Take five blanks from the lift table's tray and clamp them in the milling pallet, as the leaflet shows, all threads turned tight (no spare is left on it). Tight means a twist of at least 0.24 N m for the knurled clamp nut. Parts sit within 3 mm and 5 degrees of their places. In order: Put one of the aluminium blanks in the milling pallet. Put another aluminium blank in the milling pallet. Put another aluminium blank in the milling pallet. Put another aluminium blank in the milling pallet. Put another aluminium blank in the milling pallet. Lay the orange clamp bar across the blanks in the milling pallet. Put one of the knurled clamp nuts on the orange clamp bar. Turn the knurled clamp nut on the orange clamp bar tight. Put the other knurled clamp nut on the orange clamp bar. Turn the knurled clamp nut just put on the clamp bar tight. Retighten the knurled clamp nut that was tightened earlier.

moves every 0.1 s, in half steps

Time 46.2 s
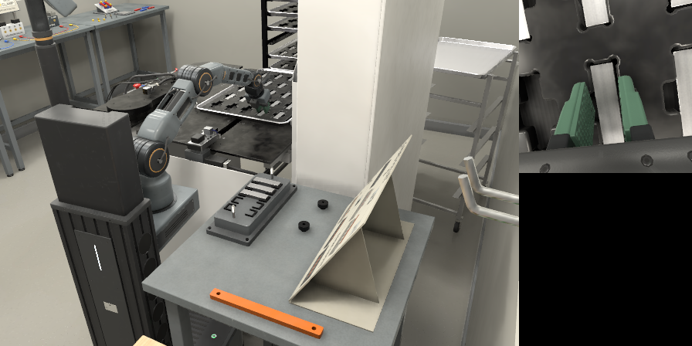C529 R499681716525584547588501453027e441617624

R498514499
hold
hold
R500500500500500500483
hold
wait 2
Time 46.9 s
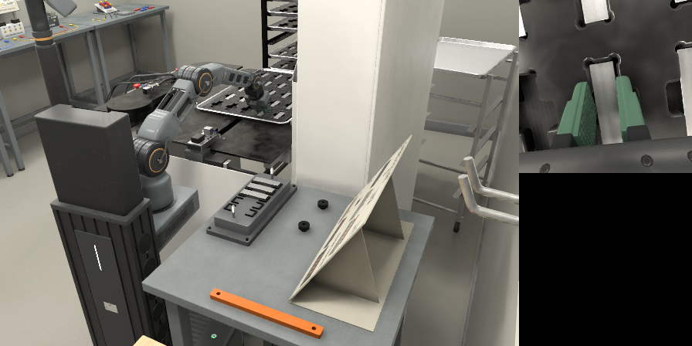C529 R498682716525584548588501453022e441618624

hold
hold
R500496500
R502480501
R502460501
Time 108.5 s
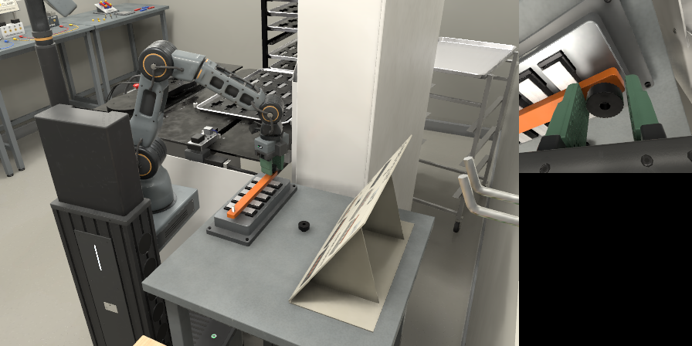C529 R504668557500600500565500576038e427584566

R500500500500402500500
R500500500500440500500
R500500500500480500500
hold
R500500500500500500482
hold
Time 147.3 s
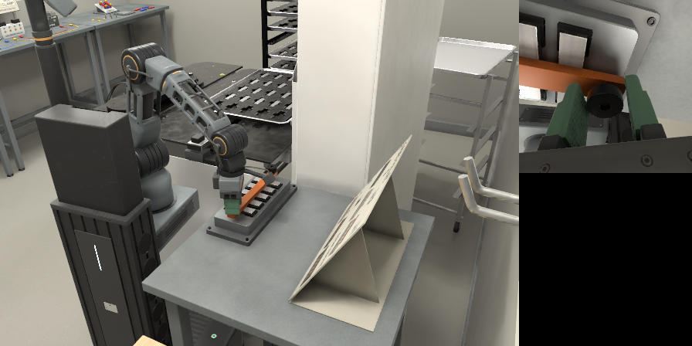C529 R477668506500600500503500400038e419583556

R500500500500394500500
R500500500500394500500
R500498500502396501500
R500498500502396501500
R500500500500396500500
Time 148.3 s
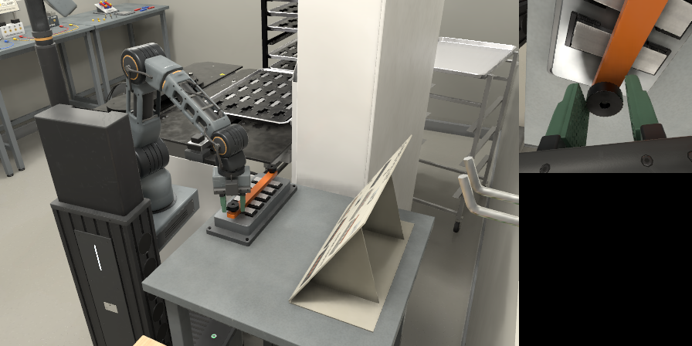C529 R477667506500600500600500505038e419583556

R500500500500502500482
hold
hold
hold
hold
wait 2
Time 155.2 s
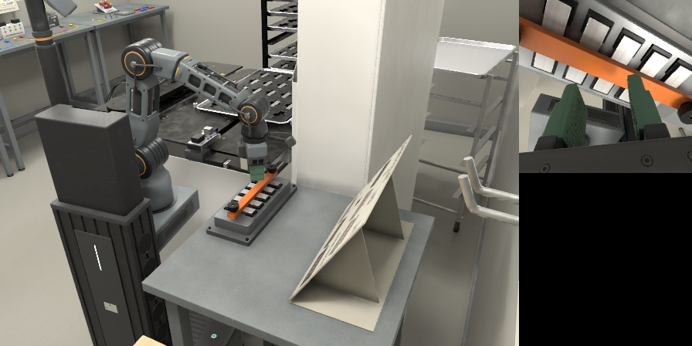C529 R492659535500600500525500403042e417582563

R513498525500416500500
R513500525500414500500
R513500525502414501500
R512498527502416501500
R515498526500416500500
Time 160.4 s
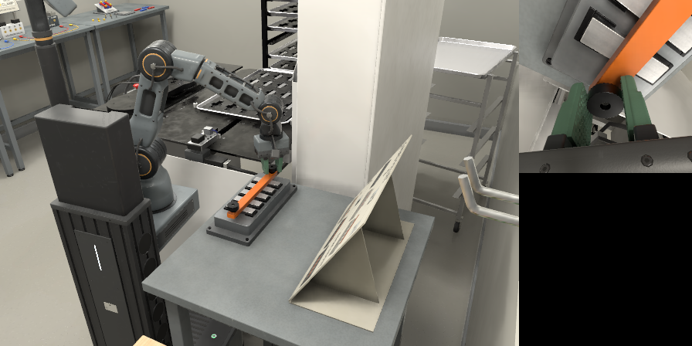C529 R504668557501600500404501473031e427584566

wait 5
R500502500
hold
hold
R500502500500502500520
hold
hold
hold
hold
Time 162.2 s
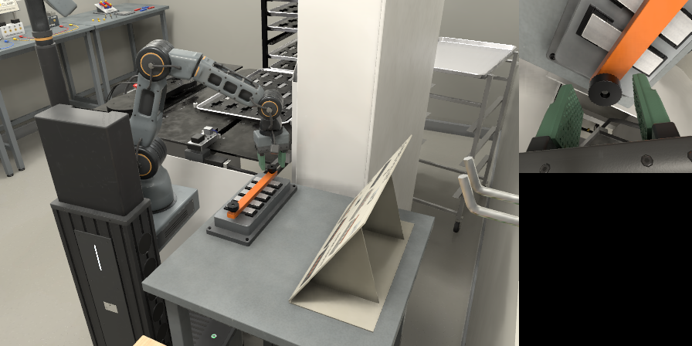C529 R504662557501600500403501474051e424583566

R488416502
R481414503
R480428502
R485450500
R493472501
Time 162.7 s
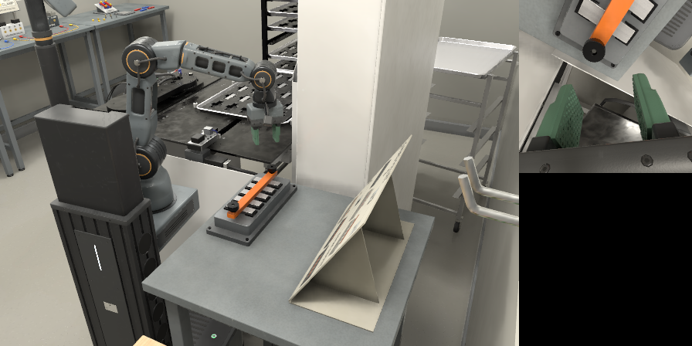C529 R499642558501600500403501474051e416581567

R497490501
hold
hold
hold
hold
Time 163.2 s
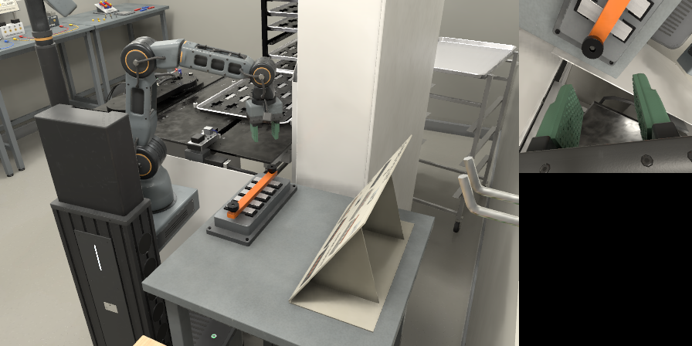C529 R499641558501600500403501474051e415581567

hold
hold
hold
hold
hold
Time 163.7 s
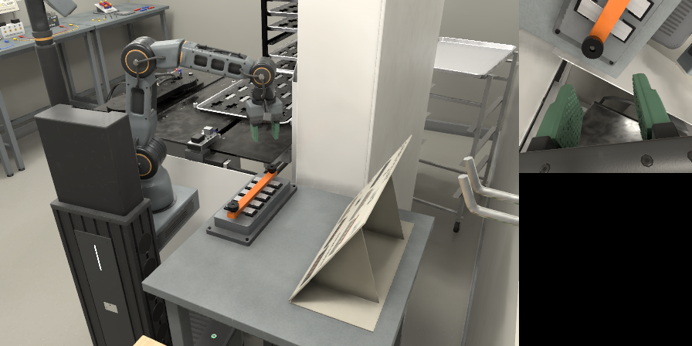C529 R499641558501600500403501474051e415581567

done
